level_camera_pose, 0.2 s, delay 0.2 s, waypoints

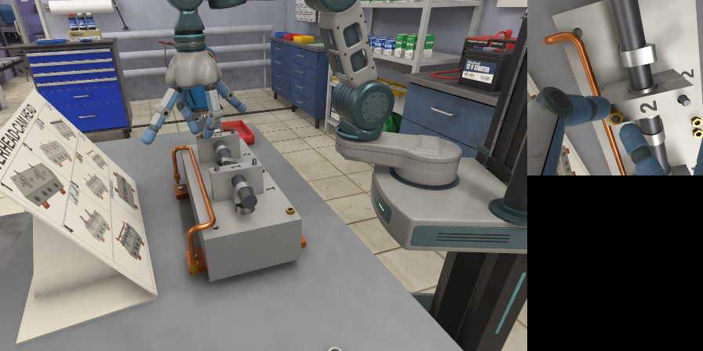R -141 236 670, 0 100 0, 74 0 -67, 20, tips 0 -19 157, 124 0 138, 0 19 158, -125 0 138. Base. Camera 413, -1 47 88, 100 3 0
R465559417500600500574500433020t500500500i500500500m500500500r500500500 B500500500

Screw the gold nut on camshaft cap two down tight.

R465559417500600500598500481004t500508500i499500500m500492500
